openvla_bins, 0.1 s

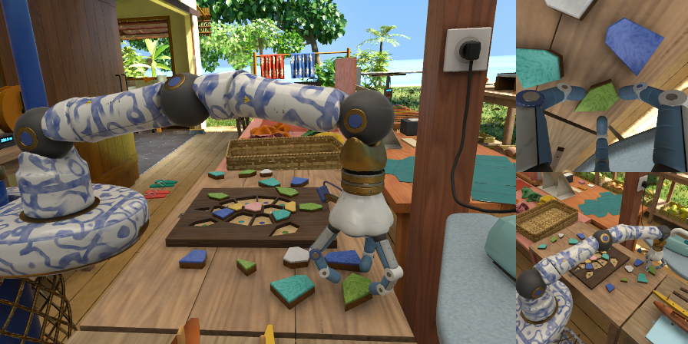R 155 167 557, 4 96 27, 100 -2 -5, 52, tips 0 -34 135, 30 17 135, -30 17 135. Base. Camera 348, -4 -96 -28

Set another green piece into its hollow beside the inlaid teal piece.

128 131 129 128 128 128 94 128 128 128 128 128 128 128 128 128 128 128 128
